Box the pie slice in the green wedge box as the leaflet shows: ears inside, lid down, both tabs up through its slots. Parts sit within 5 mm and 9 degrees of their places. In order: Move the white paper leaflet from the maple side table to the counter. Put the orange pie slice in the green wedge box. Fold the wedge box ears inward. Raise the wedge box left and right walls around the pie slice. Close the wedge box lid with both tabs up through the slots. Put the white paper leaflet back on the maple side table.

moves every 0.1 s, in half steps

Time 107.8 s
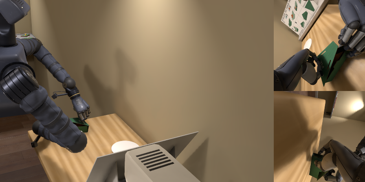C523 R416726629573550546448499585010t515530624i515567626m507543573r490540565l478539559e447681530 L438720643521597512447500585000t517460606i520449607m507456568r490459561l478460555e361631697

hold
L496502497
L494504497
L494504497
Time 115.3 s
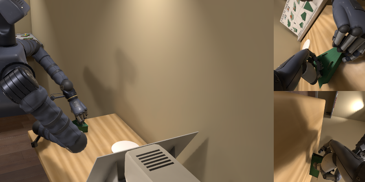C523 R416726629573550546448499585027t515518625i515578625m506543570r490541562l478540556e447681530 L435722641521597512447501585000t517459605i519450607m507456565r490458558l479459553e360632696

Rm500500504r500500502l500500502 Lm500499498r500499498
Lt503483488i504515489m500499497r500499498l500499498
Rr499500502l500500502 Lt502487492i503511493r500499498l500499498
Rm500500501 Lt502492495i502507496m500499497r500499498
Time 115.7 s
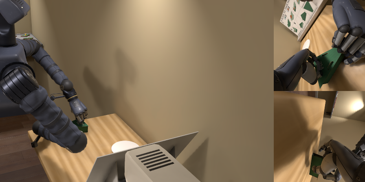C523 R416726629573550546448499585037t515511625i515583625m506543573r490541564l478540558e447681530 L435722641521597512447501585000t517459605i519450607m507455562r490457556l478458550e360632696

Rr500500502 Lt501497498i501502499m500499497r499499498l500499498
Rr500499501 Lt500500499i500499500m500499500l500499499
Ri500501500r500499501l501499501 Lm500501503r500501502l501501502
R496500499t500499500i500502500 L498502500t500500499i500499501m500501505r500501501l500501501
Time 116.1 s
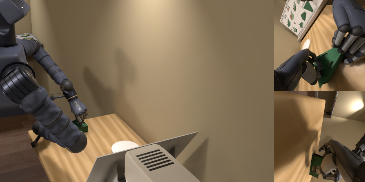C523 R416726629573550546447499585038t515510625i515583625m506543574r490540566l478540559e447681530 L435722641521597512447501585000t517461605i520449606m507454561r490457554l478457549e360632696

R483496489 L501482504502500500500t500502500i500496501m499501505r500501502l501503503
R469490479500500502500t500497500i500503500 L501458510502500498500t500504501i499493502m499501508r500501504l501501503
R468476469499498506500i500502500 L490444527509498493500t500514501i498484501m500501509r500502509l501502508
R475462462496494514500t500497500i500503500e521488479 L476442543516496490500t500507501i499493501m500501508r500502506l500501505
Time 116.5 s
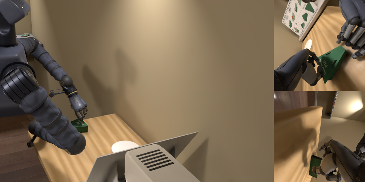C523 R411724625572552546447498585041t515508625i515586625m506543574r490540566l479539560e446682528 L434715644522596515447499585003t517466606i519441608m506456570r490459560l479460554e355629697

R488444456493490523500e545472470 L463446557520496487500t500510500i499490500m500501504r500500503
R499432451490488529500t500497500i500503500e558460464 L456448566522496485500t500504500i499495500m500500502r500500502l500500502
R505426450489488533500e564452461 L454448568525494483500t499511501i498487500
R505430452489488531500e560448464 L459452563524494485500t497511501i498489500r500500502
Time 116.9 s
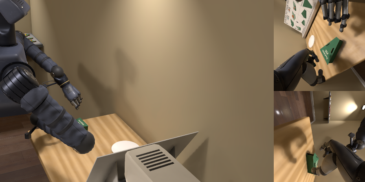C523 R409711615556568548441492580046t515505625i515589625m506543574r490540566l479539560e457674521 L425703658532589532443491582018t517476606i517429608m506457574r490459564l478461558e336620695

R503454468493494519500e538466477 L472472538515496492500t498509501r500500502l501500501
L490490515t500504500
hold
L504502503500500500500t501500500
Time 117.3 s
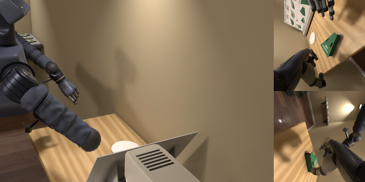C523 R409705611549574547440490579046t515505625i515589625m506543574r490540566l479539560e462670518 L422699663534586538441488580031t516485607i516421608m506457575r490459566l479461559e329617693

L502500500
hold
hold
hold
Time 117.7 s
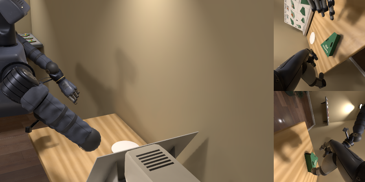C523 R409705611549574547440490579046t515505625i515589625m506543574r490540566l479539560e462670518 L422699663534586538441488580031t516485607i516421608m506457575r490459566l479461559e329617693

Rt500499500i500501500m500500501
Rt500496500i501505501m499501512r500499505l500500501
Rt500490500i503511500m498512532r500501525l501497513
Rt500486499i505513499m498542546r497526550l499509537
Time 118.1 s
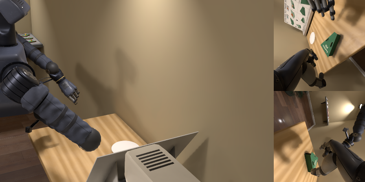C523 R409705611549574547440490579055t515500625i516595626m506544589r490538575l479537563e462670518 L422699664534586538441488580031t516485607i516421608m506457575r490459566l479461559e329617693

Rt500488498i505510498m499554537r497561548l495542546
Rm500544517r498560528l492565527
Rt500497499m500526502r501535506l493550506
Ri500501500m500512500r501515498l499523495
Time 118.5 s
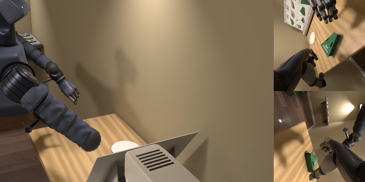C523 R409705611549574547440490579096t515488623i521605624m504600626r487599623l472595606e462670518 L422699664534586538441488580031t516485607i516421608m506457575r490459566l479461559e329617693

Rm500507500r500508498l501507497
Rr500506499
hold
R516500502497506504500t500513501i500492501m500492499r500491500l500492504
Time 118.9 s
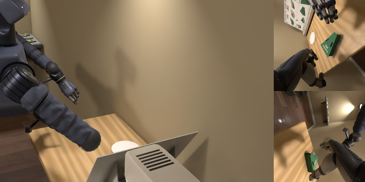C523 R409705611549574547440490579096t515488623i521606624m504606626r488607622l473601604e462670518 L422699663534586538441488580031t516485607i516421608m506457575r490459566l479461559e329617693

R539500508492516511500t500517501i500488501m500488499r500488500l500494503
R569496510487528520500t500515501i500487501m500489500r500489500
R596488508484542528500t500513500i500489500m500488500r500488500l500492503e524472491
R611476500483552532500t500514500i500489500m500488500r500488500l500484502e528468486
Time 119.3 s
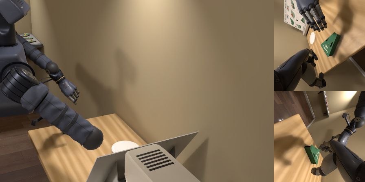C523 R420705612547582534454490588074t515504624i521592626m504595625r488594622l473595607e465666516 L422699663534586538441488580031t516485607i516421608m506457575r490459566l479461559e329617693

R611466490485554532500t500513500i500490500m500488500r500489500l500483502e525468479
R606456477489556533500t500511500i500489500m500488500r500488500l500488500e522470471
R602448468491556531500t500509500i500488500m500488500r500488500l500496500e521468467
R595442459494556529500t500501500i500489500m500489500r500489500l500495500e518470462
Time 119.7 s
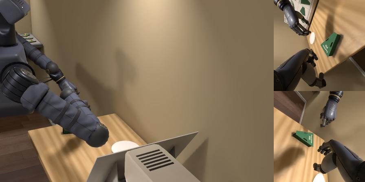C523 R442698608533594508495493600044t515520624i521578626m504579625r488579622l473576609e471659511 L422700664534586538441488580031t516485607i516421608m506457575r490459566l479461559e329617693

R588436450498558528500t500502500i500494500m500495500r500495500l500496500e516468458
R581434443500558528500t500499500i500498500m499500500r500497500
R576432436502556527500t501509499i500495499m500499500
R569430431504556527500t500502500i500499500m500498500
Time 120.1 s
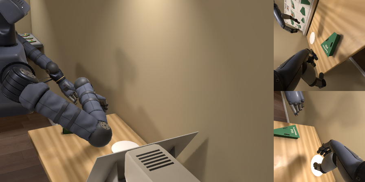C523 R462682595510599497542499591032t515523624i521569626m504572625r488570622l473572609e473653500 L422700664534586538441488580031t516485607i516421608m506457575r490459566l479461559e329617693

R561430426504556525500t500507499i500496499
R558432424507556523500t500498500i500502500
R552434421509554524500t500498500
R546438418509554523500e492460430
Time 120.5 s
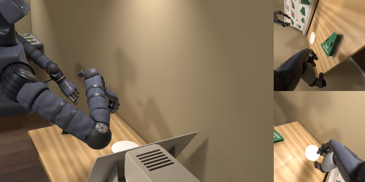C523 R473669581493600501571505570027t515526624i521568625m504570625r488570622l473572609e473646487 L422699663534586538441488580031t516485607i516421608m506457575r490459566l479461559e329617693

R543440415509554522500e486460429
R541444413511554520500
R539448411511554520500
R537452410512554518500
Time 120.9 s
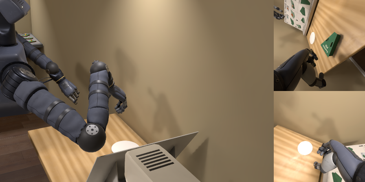C523 R483655561479596517593515533030t515524624i521569625m504570625r488570622l473572609e469638471 L422699663534586538441488580031t516485607i516421608m506457575r490459566l479461559e329616693

R540452409512554516500
R540456407512554516500
R542458405512554516500
R544460403512556516500
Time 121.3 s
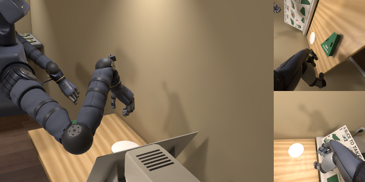C523 R492645542478591535597525495030t515524624i521569625m504570625r488570622l473572609e459630456 L422699663534586538441488580031t516485607i516421608m506457575r490459566l479461559e329616693

R547462400510556514500
R551464396510556514500
R556466393510558512500
R561474388508560511500
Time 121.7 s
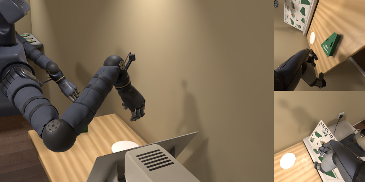C523 R502638524485586548586536463030t515524624i521569625m504570625r488570622l473572609e449621445 L422699663534586538441488580031t516485607i516421608m506457575r490459566l479461559e329616693

R566484382508560511500
R566498382508558511500
R561514386508554511500
R553532403505544509500
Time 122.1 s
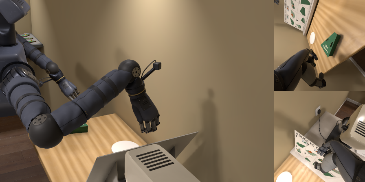C523 R518636496503581558556547432030t515524624i521569625m504570625r488570622l473572609e442615440 L422699663534586538441488580031t516485607i516421608m506457575r490459566l479461559e329616693

R539548427503534505500
R522552459502522502500
R506542487
R500526502
